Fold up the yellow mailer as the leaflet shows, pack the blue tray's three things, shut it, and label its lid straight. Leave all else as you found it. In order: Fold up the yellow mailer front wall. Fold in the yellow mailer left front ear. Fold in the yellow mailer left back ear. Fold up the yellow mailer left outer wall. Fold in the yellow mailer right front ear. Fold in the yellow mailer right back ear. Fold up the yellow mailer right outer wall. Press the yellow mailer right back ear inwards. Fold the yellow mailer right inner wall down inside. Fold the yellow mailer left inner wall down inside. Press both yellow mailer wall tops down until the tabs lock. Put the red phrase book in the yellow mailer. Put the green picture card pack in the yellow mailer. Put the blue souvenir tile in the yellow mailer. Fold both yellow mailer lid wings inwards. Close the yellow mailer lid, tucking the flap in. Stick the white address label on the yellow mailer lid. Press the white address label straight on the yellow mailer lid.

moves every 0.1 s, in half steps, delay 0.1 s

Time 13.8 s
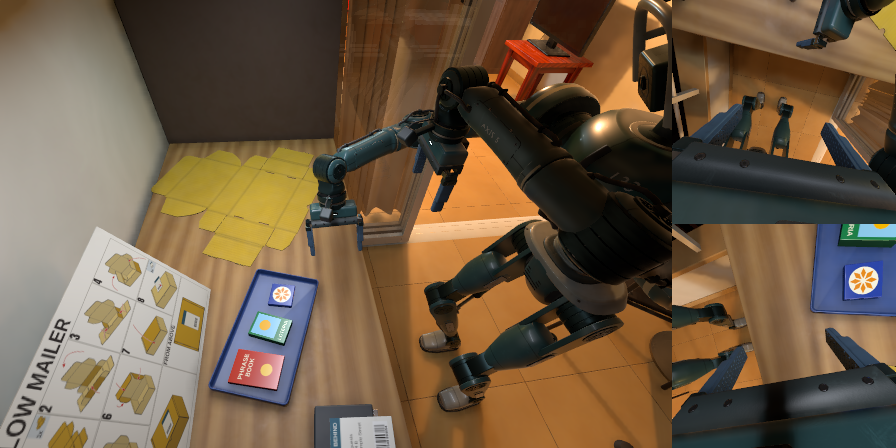C548 R508665374512593467401508487110e561612439 L553612377499600500486500599110e582566308

R492488479508486511500
R495492486506492508500
R497496492504496505500
hold
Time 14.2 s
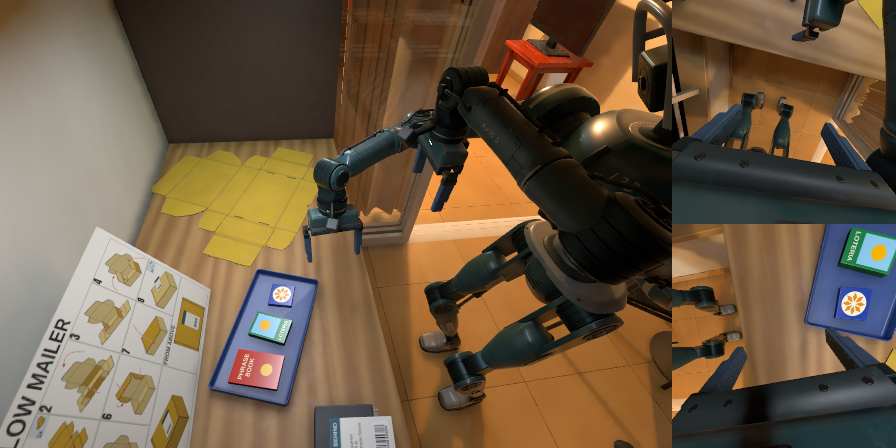C548 R507662369507596475403501476110e559608432 L553612377499600500486500599110e582566308

hold
hold
B504500495
B514499484
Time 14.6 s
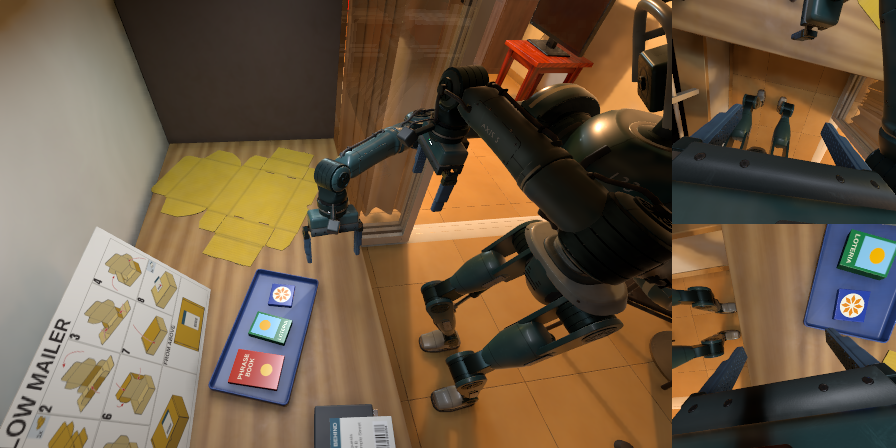C548 R506662368506597475403500475110e559608431 L552612377499600500486500599110e582566308

B527499470
B539498456
B549497445
B556495436
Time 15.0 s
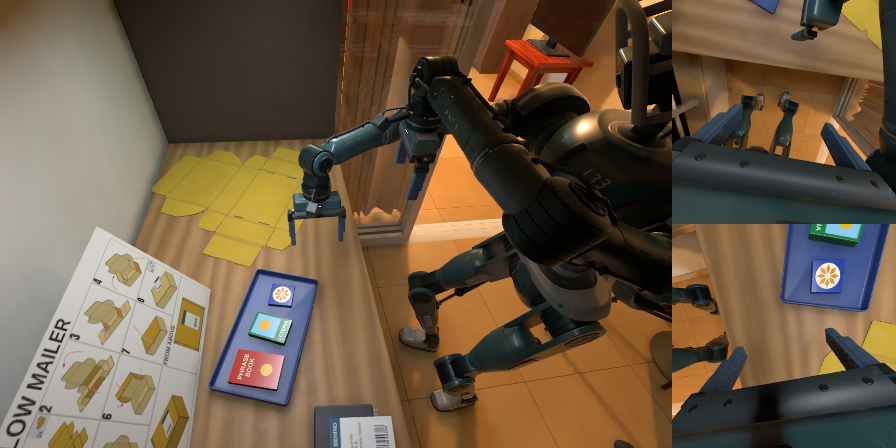C548 R493662383503597475401500486110e554608439 L540612387499600500496500600110e566566313

B561494431
B563494428
B562495429
B558495433
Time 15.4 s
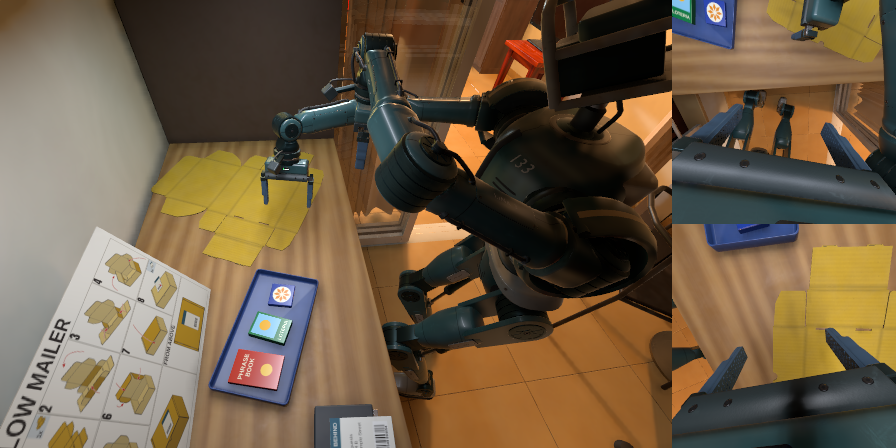C548 R471662417498597474400500507110e543608458 L518612411500600500517500599110e529566333

R502498499 B553496439
B544496449
B534497460
B522499474
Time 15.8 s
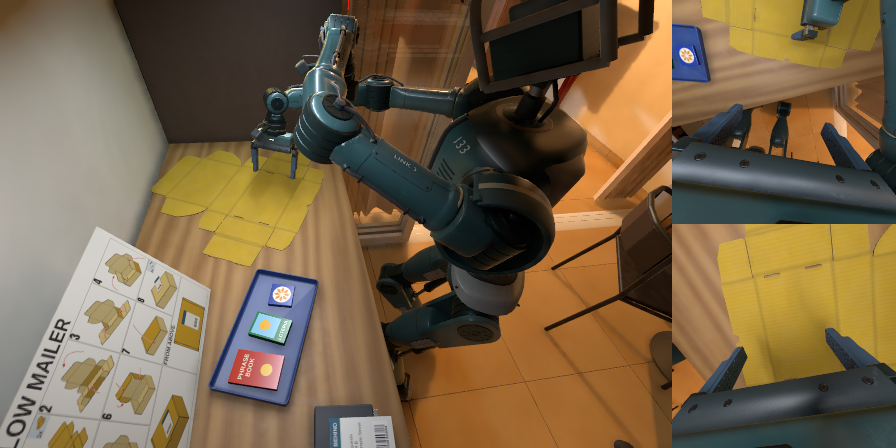C548 R459662448494597475403500524110e536608477 L504612434500600500534500594110e500566357

B510500488
hold
hold
hold
